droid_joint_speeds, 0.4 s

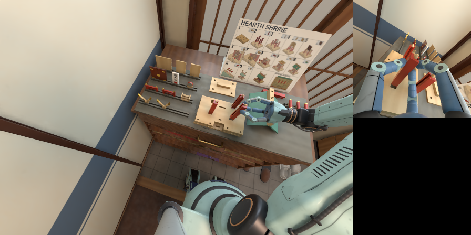R joints 28 38 113 63 95 -72, 378 29 153, 1 99 -15, 100 -1 0, 19, tips 0 -22 146, 12 9 144, -13 8 144. Torso joints 276. Base. Camera 30 228 641, 40 12 -91, 30 -95 0

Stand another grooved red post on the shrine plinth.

[-0.02, 0.00, -0.03, -0.04, -0.02, 0.00, 0.98, 0.000, 0.000, 0.000, 0.000, 0.000, 0.000, 0.000, 0.000, 0.000, 0.000, 0.000, 0.000, 0.000]
